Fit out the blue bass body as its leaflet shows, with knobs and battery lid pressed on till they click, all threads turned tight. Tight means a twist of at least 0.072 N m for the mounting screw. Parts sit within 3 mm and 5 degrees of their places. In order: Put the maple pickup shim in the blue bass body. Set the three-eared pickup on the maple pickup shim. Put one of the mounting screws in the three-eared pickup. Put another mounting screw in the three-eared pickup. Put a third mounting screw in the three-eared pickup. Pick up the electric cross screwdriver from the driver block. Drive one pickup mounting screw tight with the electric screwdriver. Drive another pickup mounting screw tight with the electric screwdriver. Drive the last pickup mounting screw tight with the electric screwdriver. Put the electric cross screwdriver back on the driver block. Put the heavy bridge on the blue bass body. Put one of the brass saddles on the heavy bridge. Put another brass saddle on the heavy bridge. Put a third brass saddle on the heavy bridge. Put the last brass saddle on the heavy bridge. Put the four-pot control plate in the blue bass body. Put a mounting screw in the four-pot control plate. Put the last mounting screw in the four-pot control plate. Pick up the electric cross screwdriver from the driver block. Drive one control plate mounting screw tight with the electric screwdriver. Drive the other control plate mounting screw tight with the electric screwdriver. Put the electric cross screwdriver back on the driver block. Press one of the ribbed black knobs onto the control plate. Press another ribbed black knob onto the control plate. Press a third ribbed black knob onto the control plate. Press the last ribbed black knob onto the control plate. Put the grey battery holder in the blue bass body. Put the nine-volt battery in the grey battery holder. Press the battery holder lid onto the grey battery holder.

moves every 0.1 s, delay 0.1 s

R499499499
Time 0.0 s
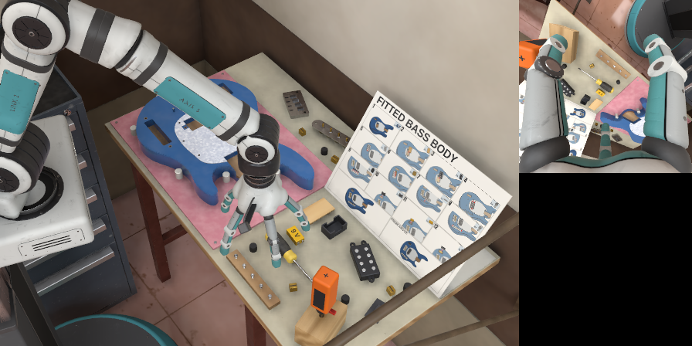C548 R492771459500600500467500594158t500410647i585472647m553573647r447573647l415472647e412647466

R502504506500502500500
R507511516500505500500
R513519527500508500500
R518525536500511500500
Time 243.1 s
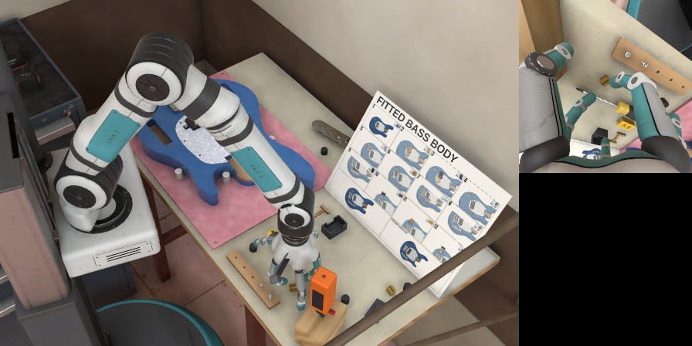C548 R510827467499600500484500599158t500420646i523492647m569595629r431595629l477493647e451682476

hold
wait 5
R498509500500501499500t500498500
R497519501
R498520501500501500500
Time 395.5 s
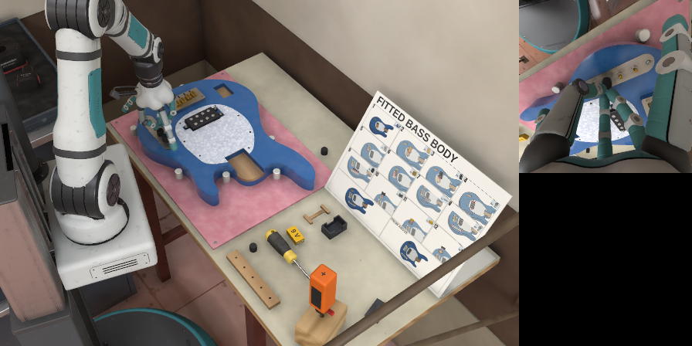C548 R425811579500600500574500567022t500481646i610464632m510515650r489515648l390464632e410676510

R534494470500520500500m506509497r496507499
R540501465500524500500m502503498
R541504464499524500500r500500499l499500499
R540506464499524500500
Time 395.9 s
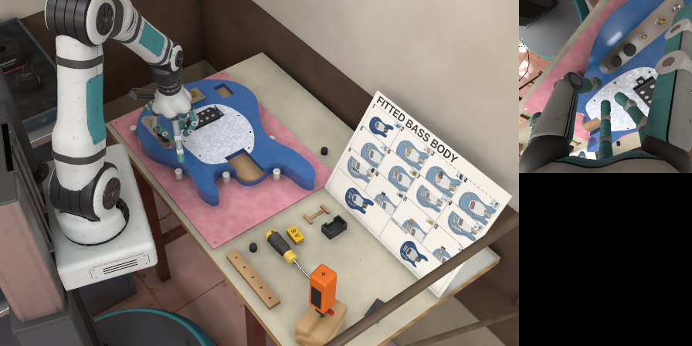C548 R440812566499600500591500541031t500477646i611464631m514520647r486519647l388463630e415674503

R539507463500524499500t500501500m500499500r500499500
R538507461500524499500
R537506460500525499500
R534506458499525499500m499499500r501499500
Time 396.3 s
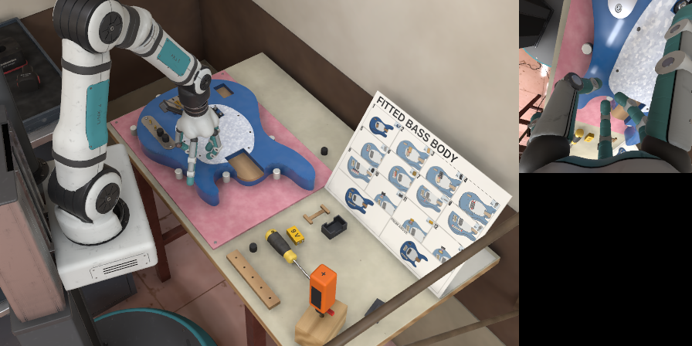C548 R457815550499600501600501505030t500478646i611464631m514519647r486519647l387464629e420673497

R532507457499524499500
R530507455500524499500m499499499
R529507454500525499500
R526506452499525500500
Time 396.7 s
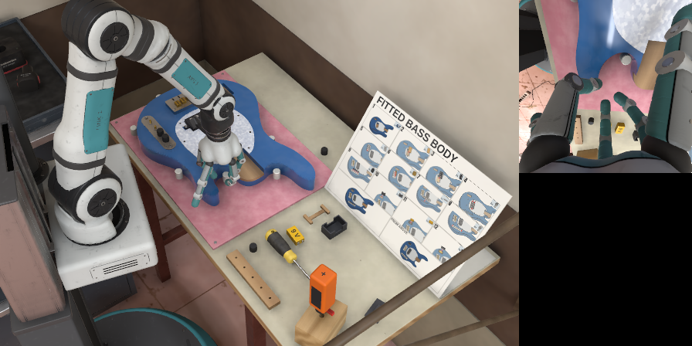C548 R470818530500600501595500468028t500478646i611464631m513518646r487518647l387464629e425673492

R524506451499524500500
R522507450499524499500
R521508450499524499500
R521509452499523499500
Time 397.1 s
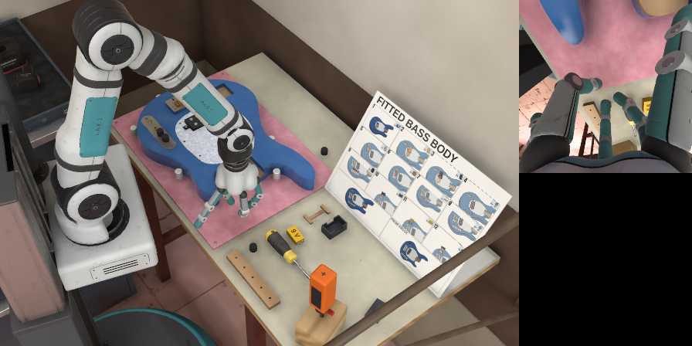C548 R480821509499600500576501436028t500478646i611464631m513518646r487518647l387464629e430673486

R520510455499521499500
R514511467499515499500
R508511481500509499500
R503508492
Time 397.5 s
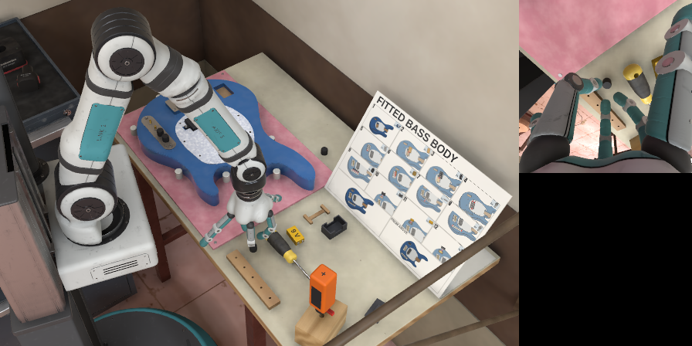C548 R486826495500600501559500419028t500478646i611464631m513518646r487518647l387464629e437675482

hold
R500500500499500500500
hold
hold
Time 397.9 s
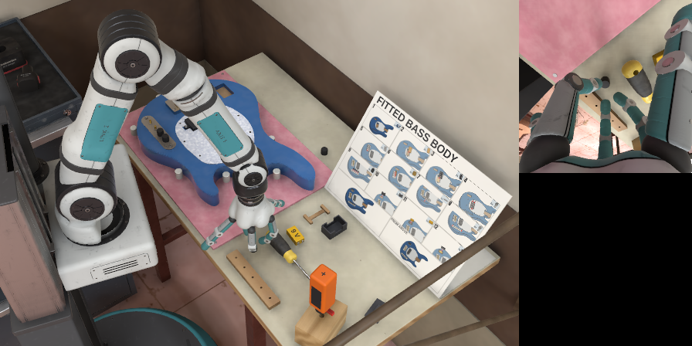C548 R487827494500600500558500419028t500478646i611464631m513518646r487518647l387464629e438676483

R499499499
hold
hold
R499499499
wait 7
R499510499
R499519498
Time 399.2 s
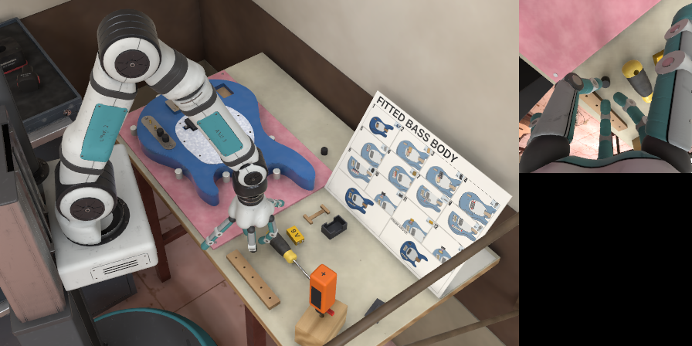C548 R486827494500600500558500419028t500478646i611464631m513518646r487518647l387464629e440676483

R500520499
R500515499
R499508499
hold
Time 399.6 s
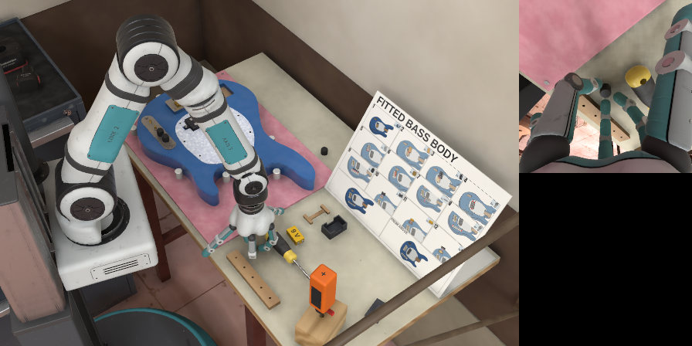C548 R486835494500600500558500419028t500478646i611464631m513518646r487518647l387464629e446680485

hold
Rt500501500m500499500r501499500
Rt500505500m498497500r503496500
hold
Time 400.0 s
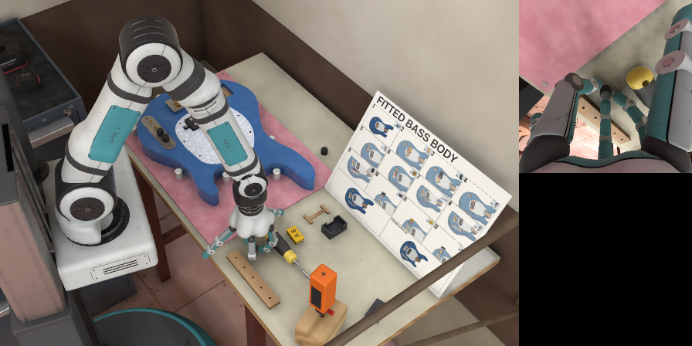C548 R486836494500600500558500419025t500480647i611464631m512517646r488517647l387464629e446680485

Rt500505500m497497500r503496500
Rt500505500m497496500r503495500
Rt500505500r503496500
Rt500500499m499498500r501499500
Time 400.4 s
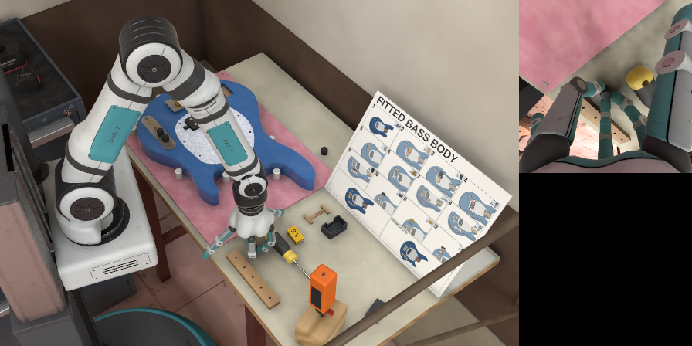C548 R486835494500600500558500419016t500485647i611464631m510514647r491513648l387464629e446680485

Rt500504497i501500499m498497498r503496497l501500501
Rt500508495i498501502m496494496r505493495l505502505
Rt500512494i495502504m494493495r506492494l506502505
Rt500511494i493502506l506502505
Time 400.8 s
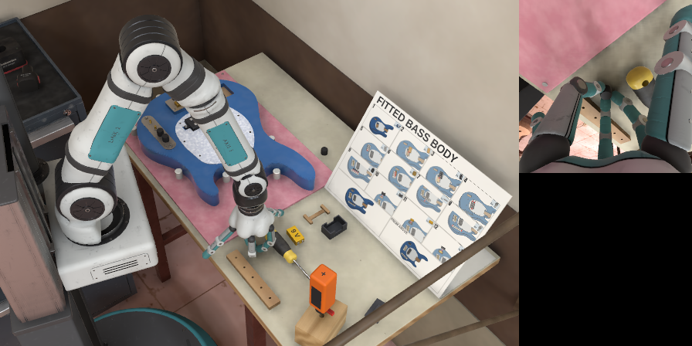C548 R486836494500600500558500419014t500485646i609465633m509513646r492512646l391465633e446680485

Ri493502505l506502505
Ri494502505l506502505
Ri494502504m495493495r505492495l506502505
Ri494502504l506502504
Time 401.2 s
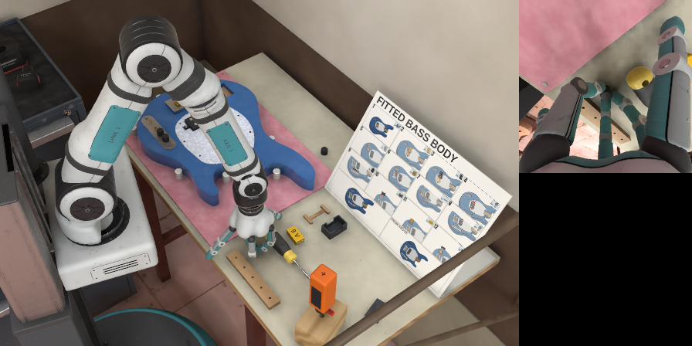C548 R486836494500600500558500419014t500486646i601467639m509513646r492512646l398467638e446680485

R500497499i497501502l503501502
R499487500i496501502
R498476503500498500500l503501502
R491470516500492500500
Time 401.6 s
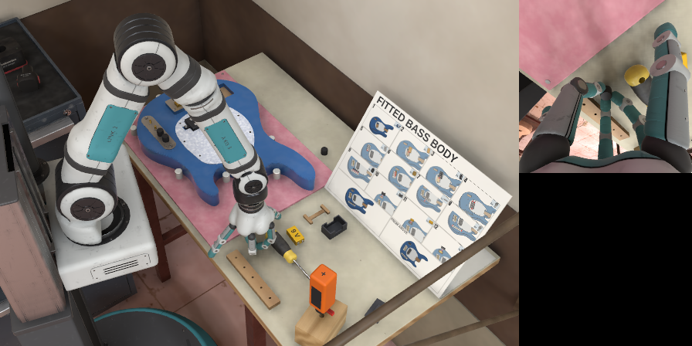C548 R486830495500600500559500419014t500486646i596469642m509513646r492512646l401468641e441677484

R484471531501485500500i497501502
R480478542501480500500i496501502
R478485547501478500500
R477489548501477500500
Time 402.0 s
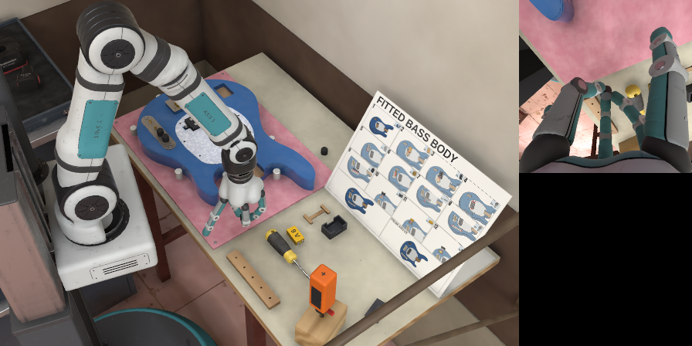C548 R478820512501600500579499439014t500486646i592470644m509513646r492512646l404469642e428672487

R476491548501477500500
R475492548501477500500i498501500
R474493547501476501500
R472492546502476501500
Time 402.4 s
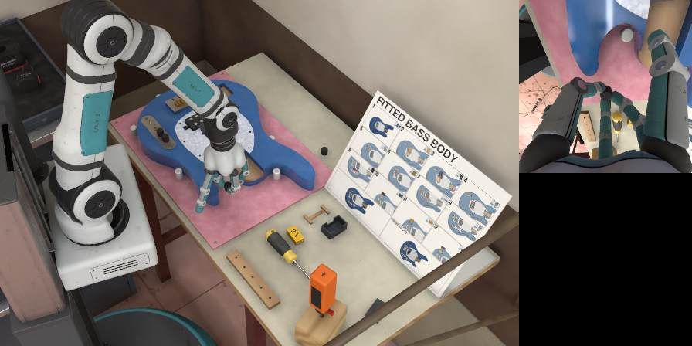C548 R468817533501600501595499470014t500486646i589471645m509513646r492512646l404469642e423672492

R470492545502477500500
R468492544501477500500
R467492543501476500500
R465492541502476500500
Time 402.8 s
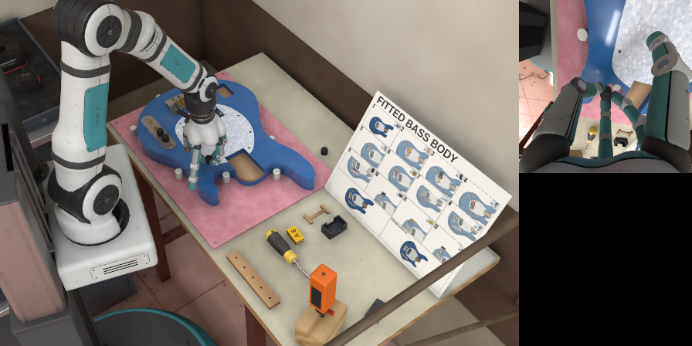C548 R454813553501600502600499505014t500486646i589471645m509513646r492512646l404469642e418672497

R463492539501476500500
R461492538501477500500
R459493537501477500500
R459493536501477500500
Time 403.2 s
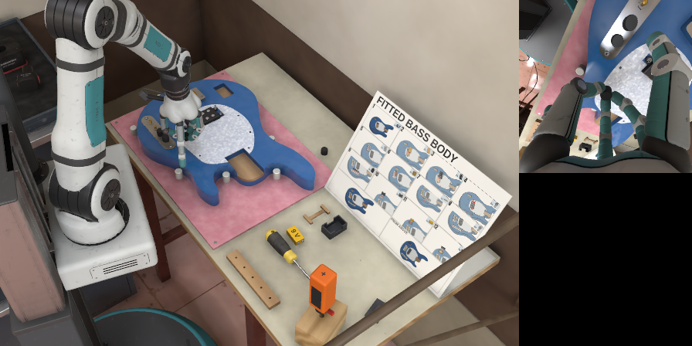C548 R437810570502600503592497540014t500486646i589471645m509513646r492512646l404469642e413673502

R459495535501477500500
R460501534501477500500
R464507530501479500500
R477513519501487500500
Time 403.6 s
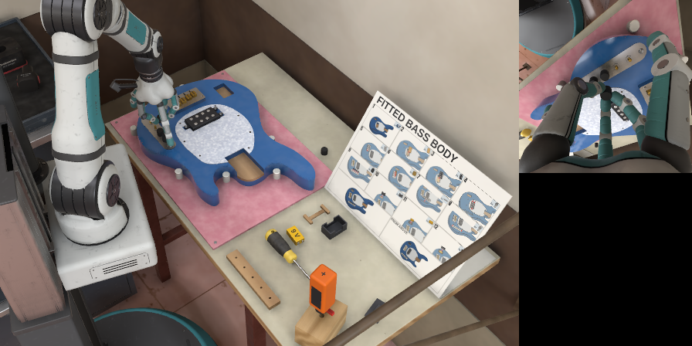C548 R420810585501600504573496568014t500486646i589471645m509513646r492512646l404469642e409676511

R491517507501495500500
R498511501
R500503499
hold
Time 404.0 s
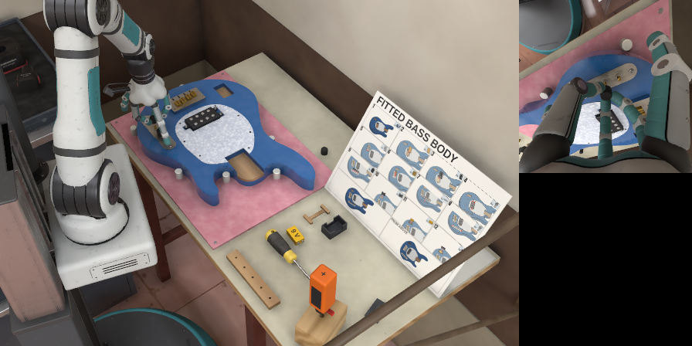C548 R417815588501600504570496571014t500486646i589471645m509513646r492512646l404469642e408678515

hold
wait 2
R501500499
hold
R501499499
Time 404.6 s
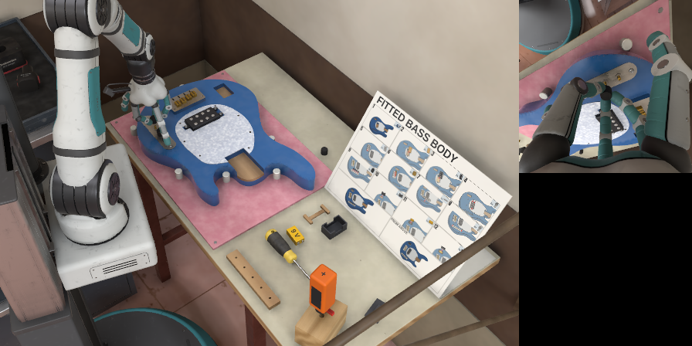C548 R418815587501600505570496571014t500486646i589471645m509513646r492512646l404469642e409678515

hold
hold
Ri500500501r504492495
hold
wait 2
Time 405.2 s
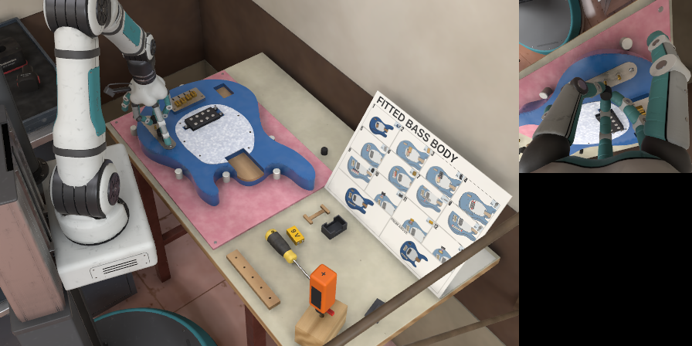C548 R418815588501600505570496571014t500486646i590471645m509513646r491512646l404469642e409678515

hold
R500505499498500501500
R500510499496500501500
R500509500497500501500
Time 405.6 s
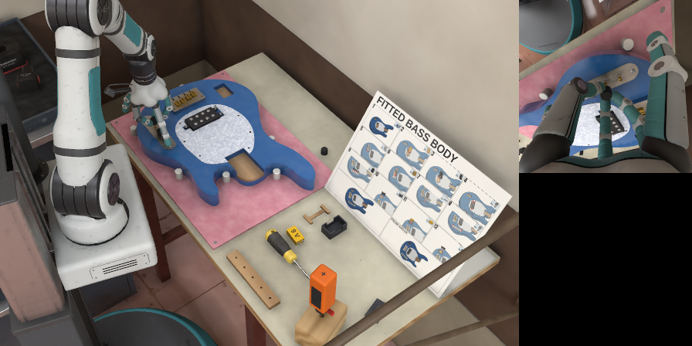C548 R418818587500600501570499571014t500486646i589471645m509513646r491512646l404469642e409680518

R499505500
R500503498
R500503498
hold
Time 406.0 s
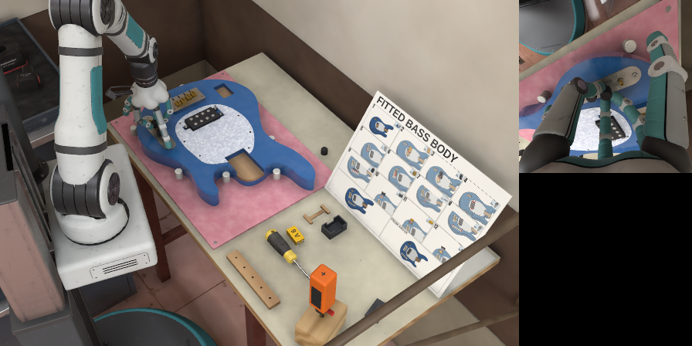C548 R418820587500600501570500571014t500486646i589471645m509513646r491512646l404469642e409681520

hold
hold
R500502499
R500504499
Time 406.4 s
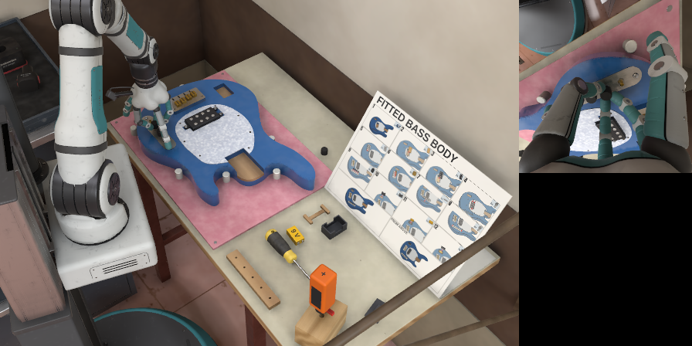C548 R418821587500600501570500571014t500486646i589471645m509513646r491512646l404469642e409681520

hold
hold
hold
Rt500505498m497497498r502496498
Rt500499500m500499500r500499500
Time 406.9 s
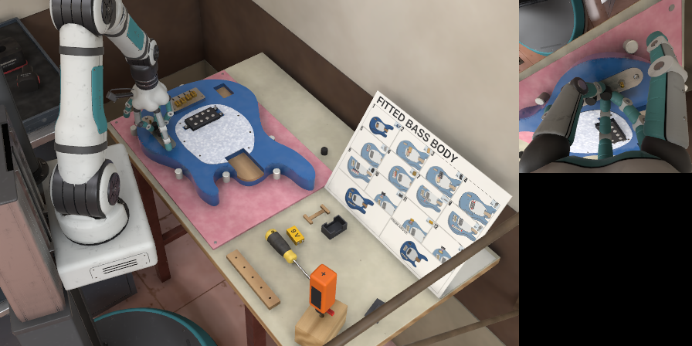C548 R418821588500600501570500571014t500485646i589471645m509513646r491512646l404469642e409681521

Rm501500500r500501500
Rm501501500r500501500
R499500499499500500500t500500499r499501499
Rt500499499m501501499
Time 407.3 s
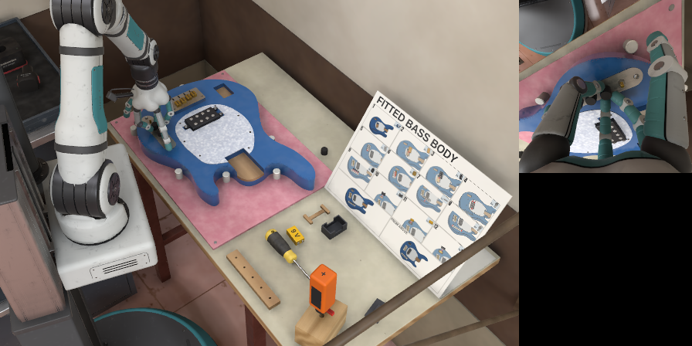C548 R418821588500600500570500571018t500484646i589471645m510514646r490513646l404469642e409682521

Rt500497500m501502500r498502500
Rt500498500m501502500r498502500
R500496499t500498500i502499499m501501500r499502500l499500499
R500490499t500499500i512496493l491497494
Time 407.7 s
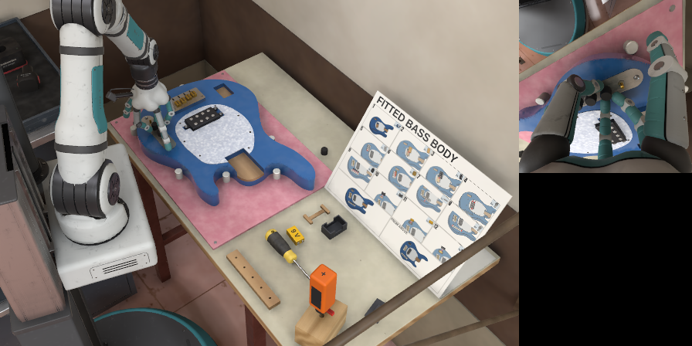C548 R418820588500600500570500571022t500481646i590471645m511516646r489515646l404469642e409681521

R500487499t500499501i516495490m501500501l490497493
R501487499t500499501i516495489r500501501l490497493
R501491499i512496491l495498496
Ri509497493
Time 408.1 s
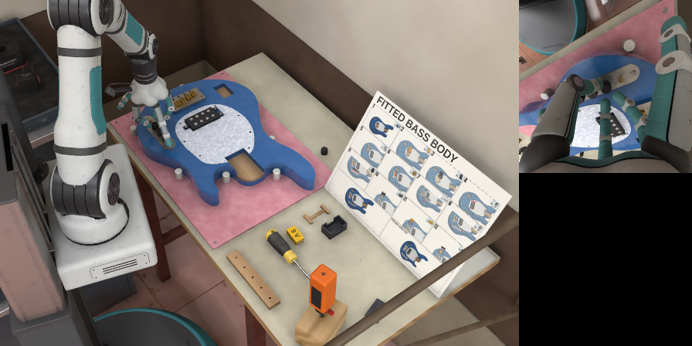C548 R418816587500600500570500571024t500480647i607465634m512516647r488516647l394466635e409680518

Ri506498495l496498496
Rl496499496
hold
Rt500504500m497497500r502496500l495499495
Rt500505500m497496500r503495500l495498495
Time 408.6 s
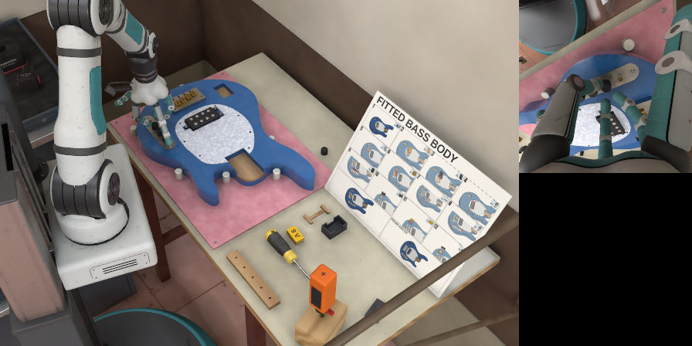C548 R418816588500600500570500571023t500481647i611464631m512516647r489516647l393465634e409680518

Rt500505500m496496500r503495500
Rt500505500m496495500r504495500
Rt500505500m497495500r504495500
Rt500505499m497495499r504495499
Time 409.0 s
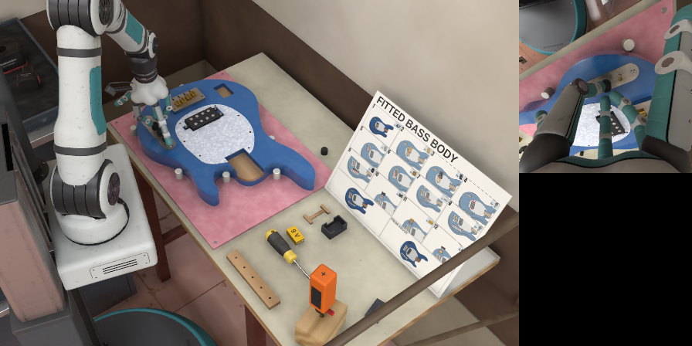C548 R418816588500600500570500571009t500488647i611464631m508510647r493510648l391465633e409680518

Rt500506499m496495499r505494500
Rt500505500m495494501r505494501
Rt500504500m495495502
Rt500502499m494494499r506494498
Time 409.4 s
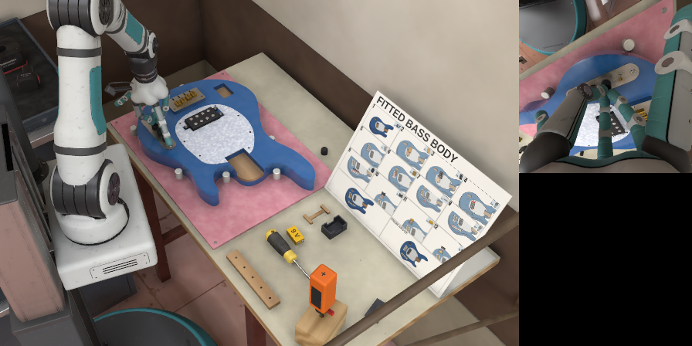C548 R418816588500600500570500571001t500493647i611464631m507506650r494506650l391465633e409680518

R500500499t500513491i499500500m488487489r513485491l498499498
R500502499t500518488i495502504m486484486r515482488l503501502
R500505499t500511493i491503507m490491491r511489492l508503507
R500507499t500504498i490503507m494497496r507495496l510503507
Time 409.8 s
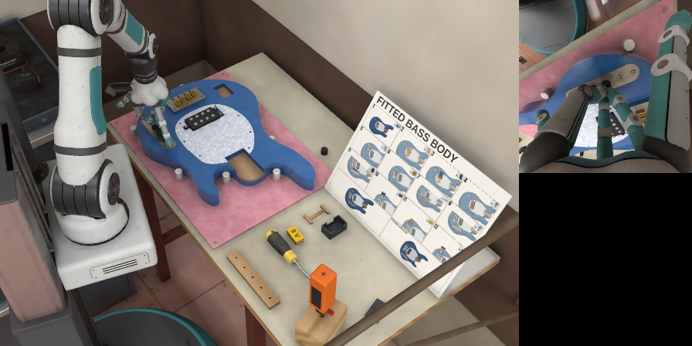C548 R418817588500600500570500571000t500494646i601467639m506503648r495502650l398467638e409680518

R499509498t500502499i498501501m495499498r505498498l503501502
R499512498i505498497l498499498
R499514497t500507495i509497493m493496496r509494495l498499498
R499517497t500509495i510497493m493495496l498500498
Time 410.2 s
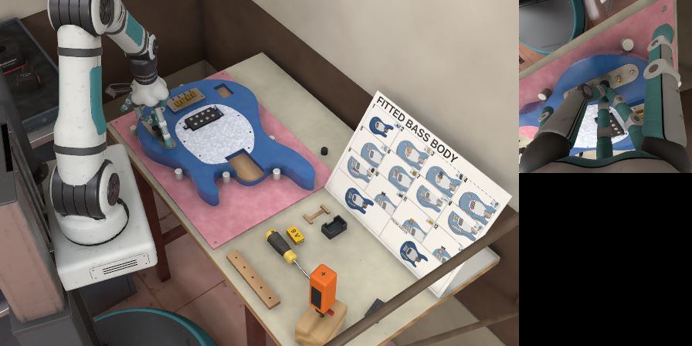C548 R418818588500600501570499571000t500492646i599468641m505502647r494502650l399467639e409680519

R499518496t500510494m493495495r510493494l499500499
Rt500511494i506498495m492494495r512492493l498500499
Rt500512494m492493495r512491493
Rt500513493m491492494
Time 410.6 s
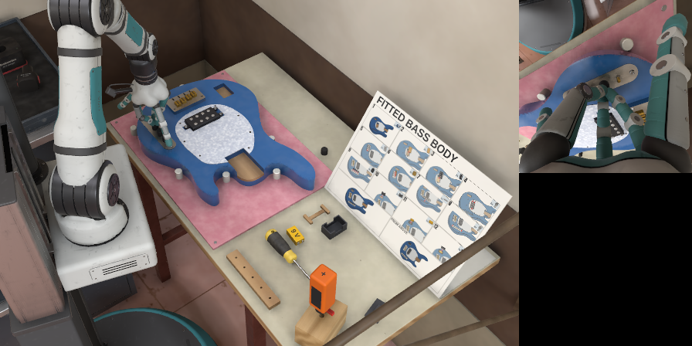C548 R418818588500600501570499571000t500493646i604466637m505502647r494501649l397467637e409681519

R499515496r513490492
R500511496t500514492m490491493r514489491l501500500
R499507496t500515491m490490492r514488490
R499502496t500516490i503499497m489490491l501500501
R499500496t500516490m488489491r515486489l501500501
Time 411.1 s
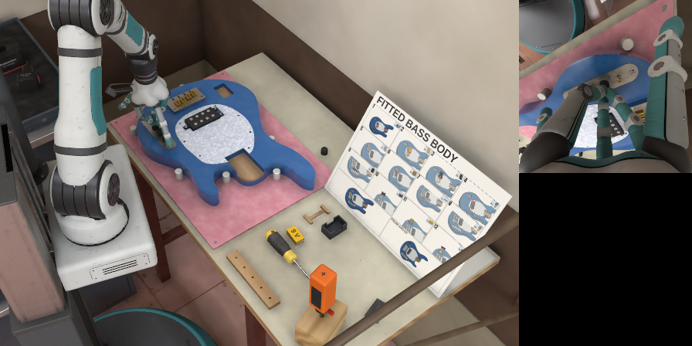C548 R418818588500600500570500571000t500494646i603467638m505503648r493503650l398467638e409680519

Rt500516490m488488490r516484488
R500501498500500500500t500517489i503499497m487487489r516483487
Rt500517488m487486488r516483487l502501501
Rt500518487i503499497m486485487r517483486
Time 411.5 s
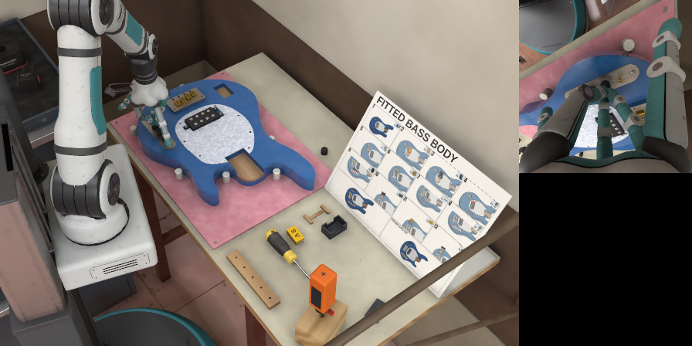C548 R418817588500600500570500572000t500495646i601467639m506503648r494502650l401468640e409680518

Rt500519487r517482486l502501501
Rt500513491i499500501m489489491r513487490l507502504
R500499498t500510492i501500500m490492492r511490492l504501503
R500497498t500499497i503499498m497502496r504501497l495498497
R501491498500501500500t500487500i510497492m506514501r495513500l487496491
